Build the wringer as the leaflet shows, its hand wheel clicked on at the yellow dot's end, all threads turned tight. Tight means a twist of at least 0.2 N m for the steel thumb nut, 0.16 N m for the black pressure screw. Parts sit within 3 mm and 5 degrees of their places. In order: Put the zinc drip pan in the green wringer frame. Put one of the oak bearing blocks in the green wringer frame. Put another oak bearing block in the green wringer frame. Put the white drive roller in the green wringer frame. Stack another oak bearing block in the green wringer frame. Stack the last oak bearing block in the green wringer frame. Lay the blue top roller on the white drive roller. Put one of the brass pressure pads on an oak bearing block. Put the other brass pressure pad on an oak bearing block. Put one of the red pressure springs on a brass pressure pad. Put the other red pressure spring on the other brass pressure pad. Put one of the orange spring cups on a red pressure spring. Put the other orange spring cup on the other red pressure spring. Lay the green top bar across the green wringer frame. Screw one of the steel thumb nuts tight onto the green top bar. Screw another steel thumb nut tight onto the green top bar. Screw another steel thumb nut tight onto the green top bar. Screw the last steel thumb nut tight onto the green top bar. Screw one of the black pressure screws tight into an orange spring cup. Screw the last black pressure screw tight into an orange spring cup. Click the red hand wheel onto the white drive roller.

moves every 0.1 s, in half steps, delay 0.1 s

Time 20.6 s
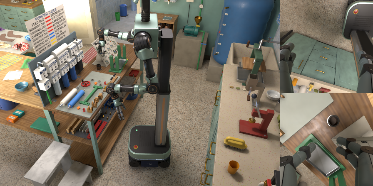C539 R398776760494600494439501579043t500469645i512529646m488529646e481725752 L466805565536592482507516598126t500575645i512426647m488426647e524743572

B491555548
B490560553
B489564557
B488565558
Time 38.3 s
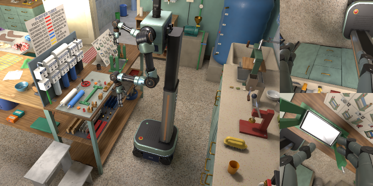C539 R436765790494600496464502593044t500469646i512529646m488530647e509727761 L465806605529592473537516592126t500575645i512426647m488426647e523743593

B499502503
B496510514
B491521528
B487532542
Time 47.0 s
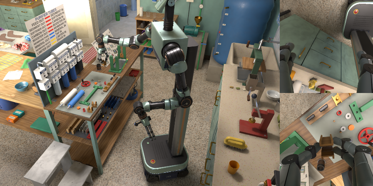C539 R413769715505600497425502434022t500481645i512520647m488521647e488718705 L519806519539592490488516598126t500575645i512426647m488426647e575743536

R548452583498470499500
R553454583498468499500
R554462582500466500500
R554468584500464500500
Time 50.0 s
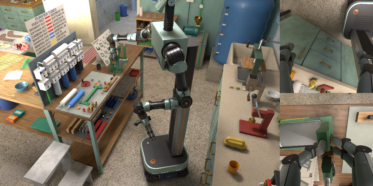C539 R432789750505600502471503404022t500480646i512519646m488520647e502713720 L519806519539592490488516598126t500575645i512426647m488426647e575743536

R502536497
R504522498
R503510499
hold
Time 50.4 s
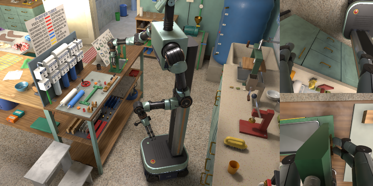C539 R432798750505600502471503404022t500480646i512519646m488520647e498716715 L519806519539592490488516598126t500575645i512426647m488426647e575743536

hold
hold
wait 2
R503494499
hold
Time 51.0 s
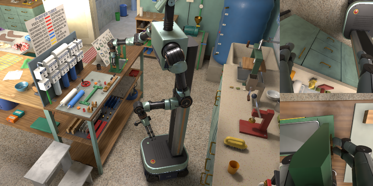C539 R432799750505600502471504404022t500480646i512519646m488520647e497716715 L519806519539592490488516598126t500575645i512426647m488426647e575743536

R501496498
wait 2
Rt500505498i500497499m500496499
Rt500501500i500499500m500500501
Rt500498500i500502500m500502500
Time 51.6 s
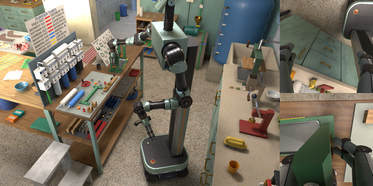C539 R432799751505600502471504404023t500480646i512519646m488520647e497716715 L519806519539592490488516598126t500575645i512426647m488426647e575743536

Rt500497500i500503500m500503500
Rt500496500i500504500m500504500
Rt500491499i500508500m500507499
Ri500506500
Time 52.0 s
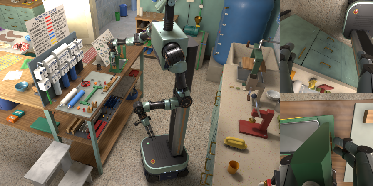C539 R432799750505600502471504404030t500476646i512523646m488524647e497716715 L519806519539592490488516598126t500575645i512426647m488426647e575743536

Rt500495499
Ri500502501
hold
R503486499
R503468499m500500501
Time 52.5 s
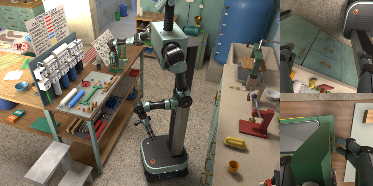C539 R432799750505600502471504404042t500470645i512529647m488529646e497716715 L519806519539592490488516598126t500575645i512426647m488426647e575743536

R503442499
R504418498
R506400499
R504390501
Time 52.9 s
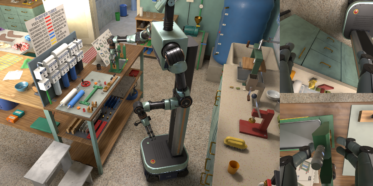C539 R432788750505600503471504404042t500470645i512529647m488529647e502712720 L519806519539592490488516598126t500575645i512426647m488426647e575743536

R496400488500512500500t500492501i500508500m500508500
R482424469499530502500t500492501
R471458447499546502500t500494500
R463502425499556502500
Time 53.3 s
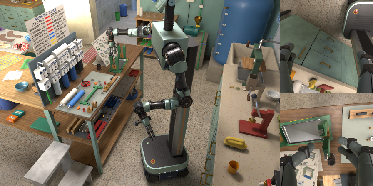C539 R431768748504600503462504408052t500464646i512533647m488533647e505704728 L519805519539592490488516598126t500575645i512426647m488426647e575743536

R462534410501562503500
R467550408502562504500
R473554410502566504500
R478558411501572503500
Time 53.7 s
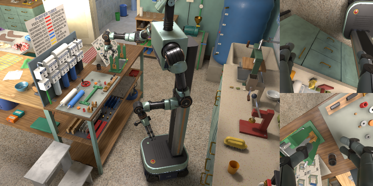C539 R422773731503600501426503433057t500462646i512536647m488536647e499714718 L519806519539592490488516598126t500575645i512426647m488426647e575744536

R478556413501576503500
R478558413502580504500
R472558412502586504500
R471556411499588504500
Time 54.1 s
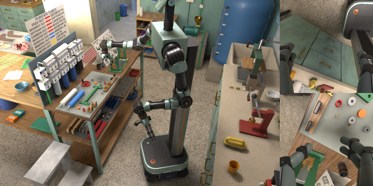C539 R417786712502600501401502483057t500462645i512536647m488536647e495724704 L519806519538592490488516598126t500575645i512426647m488426647e575743536

R473550415499584504500
R482542426501572503500
R490534443501554503500
R495522461501536503500
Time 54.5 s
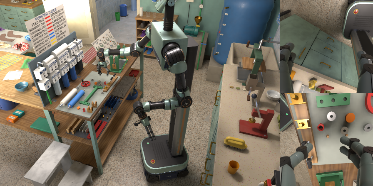C539 R411798694500600500409500542057t500462645i512536647m488536647e489729689 L519806519539592490488516598126t500575645i512426647m488426647e575743536

R501510481500518500500
hold
R503498499499502502500
hold
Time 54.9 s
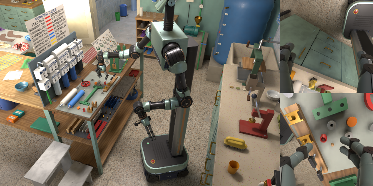C539 R410801688500600500418500557057t500462645i512536647m488536647e488730684 L519806519539592490488516598126t500575645i512426647m488426647e575743536

R503498499500500500500
B503500502
B511499508
B523498515
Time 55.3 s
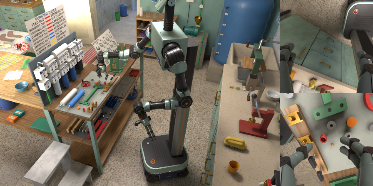C539 R409801688500600500418500558057t500462645i512536647m488536647e488730684 L519806519538592490487516598126t500575645i512426647m488426647e575743536

B536497523
B546496530
B553496534
B558496538
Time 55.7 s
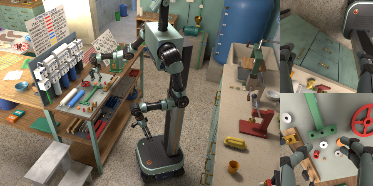C539 R391801677499600500415499552057t500462645i512536647m488536647e469730678 L512805515539592493481516597126t500575645i512426647m488426647e565743536

B559496539
B558496539
B553496536
B546496531
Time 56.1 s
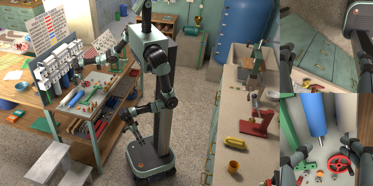C539 R357801653500600500409500542057t500462645i512536647m488536647e436730663 L496806506540592497470516594126t500575645i512426647m488426647e548743534

B538497525
B529498519
B516499511
R503496492
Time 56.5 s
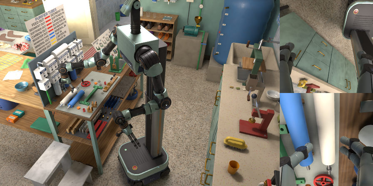C539 R338801636500600500406500535057t500462645i512536647m488536647e415730651 L487805501540592500463516591126t500575645i512426647m488426647e537743531

hold
hold
hold
hold
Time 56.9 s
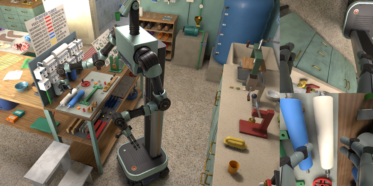C539 R337801633499600500406499534057t500462645i512536647m488536647e413730650 L488805499540592501462516591126t500575645i512426647m488426647e537743530

hold
hold
hold
hold
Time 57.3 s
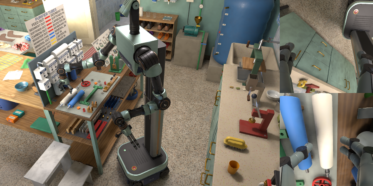C539 R336801634500600500406500534057t500462645i512536647m488536647e413730650 L487805500540592501462516591126t500575645i512426647m488426647e536743530

hold
hold
hold
hold
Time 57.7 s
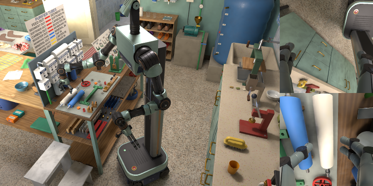C539 R337801634499600500406500534057t500462645i512536647m488536647e413730650 L487805499540592501462516591126t500575645i512426647m488426647e536743530

hold
hold
R499500497
hold
hold
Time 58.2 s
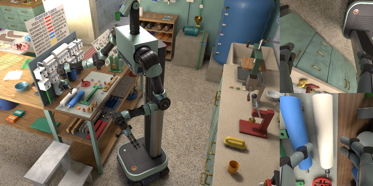C539 R336801634500600500406500534057t500462645i512536647m488536647e413730650 L487805499540592501462516591126t500575645i512426647m488426647e536743530

hold
R504512501
R509528501
R507538500
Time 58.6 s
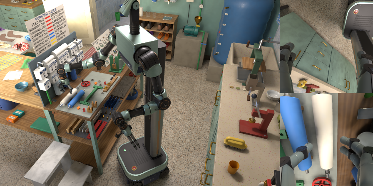C539 R336802634500600500406500534057t500462645i512536647m488536647e413730650 L487805499540592501462516591126t500575645i512426647m488426647e536743530

R506538499
R504540498
R501538498
R500528500
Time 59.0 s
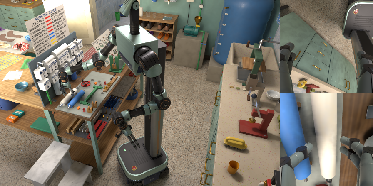C539 R338811634500600500406500534057t500462645i512536647m488536647e413730648 L487805499540592501462516591126t500575645i512426647m488426647e536743530

R501518498
R499508497
hold
hold
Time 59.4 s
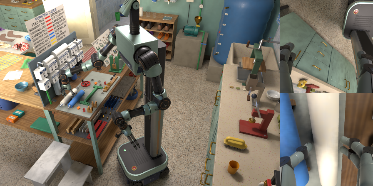C539 R338816634500600500406500534057t500462645i512536647m488536647e411729646 L487805499540592501462516591126t500575645i512426647m488426647e536743530

Rt500504500i500496500m500496500
Rt500512500i500488500m500488500
Rt500512500i500488500m500488500
Rt500502500i500498500m500499500
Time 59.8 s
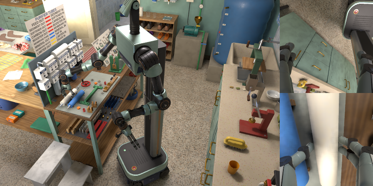C539 R337816634500600500406500534045t500468646i512531647m488531647e411729646 L487805499540592501462516591126t500575645i512426647m488426647e536743530

Rt500507498i500495498m500495498
Rt500518494i500487496m500487496
Rt500528489i500479493m500479493
Rt500526490i500480494m500480494
R501498498t500527490i500478494m500478494
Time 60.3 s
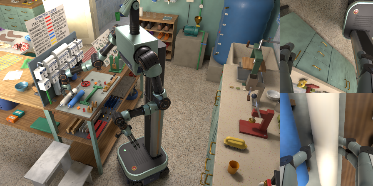C539 R338816634500600500406500534041t500471645i512529646m488529646e411729646 L487805499540592501462516591126t500575645i512426647m488426647e536743530

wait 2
R501480498
R503458499500498500500
R507430504500484500500
R518406509500472500500
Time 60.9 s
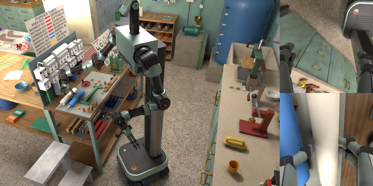C539 R338813634500600500406500533041t500471645i512529647m488529647e413730647 L487805499540592501462516591126t500575645i512426647m488426647e536743530

R528394516500466500500
R534396518500468500500
R535398519500468500500
R534398521501468498500
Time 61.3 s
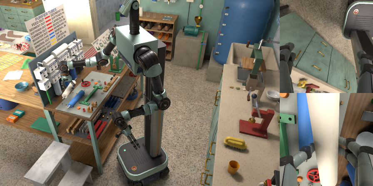C539 R343793637499600500401499512041t500471645i512529647m488529647e420732659 L487805499540592501462516591126t500575645i512426647m488426647e536743530

R534396521501468498500
R533398519501468498500
R532408517501470498500
R527420513499474497500
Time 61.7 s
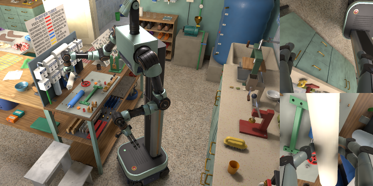C539 R350772642499600500401499488041t500471645i512529647m488529647e422728673 L487805500540592501462516591126t500575645i512426647m488426647e536743530

R518444509498482499500
R509464504500488500500
R504480501
hold
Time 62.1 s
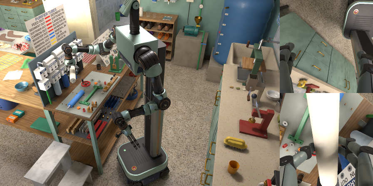C539 R354760644499600500404499473041t500471645i512529647m488529647e421722682 L487805500540592501462516591126t500575645i512426647m488426647e536743530

hold
hold
B499500499
B495497492
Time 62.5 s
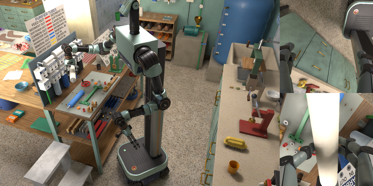C539 R354759644500600500404500473041t500471645i512529647m488529647e421722682 L487805499540592501462516591126t500575645i512426647m488426647e536743530

B486491480
B476485465
R506496509 B466481452
B459478441
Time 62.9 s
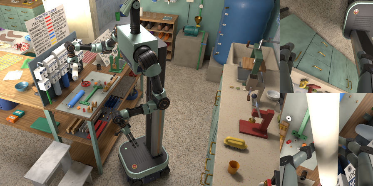C539 R360760657500600501402500478041t500471645i512529647m488529647e429722692 L485806505540592499467516593126t500575645i512426647m488426647e536743534

B454475433
B451473429
B449473427
B449473427
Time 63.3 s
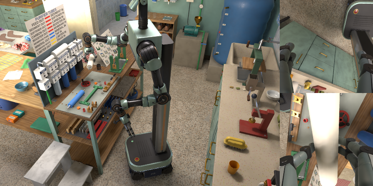C539 R389760702500600500400500497041t500471645i512529647m488529647e463721723 L482805529539592491486516598126t500575645i512426647m488426647e538743547

B455476434
B459477440
B467481452
B476486464
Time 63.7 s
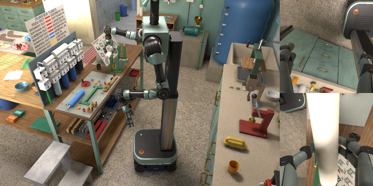C539 R428760742499600500402500518041t500471645i512529647m488529647e504721746 L484805553536592483506516598126t500575645i512426647m488426647e541743559

B486492479
hold
hold
hold
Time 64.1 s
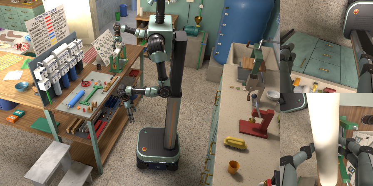C539 R444760754499600500403499525041t500471645i512529647m488529647e520721752 L486805561534592480513516598126t500575645i512426647m488426647e543743563

hold
hold
hold
hold
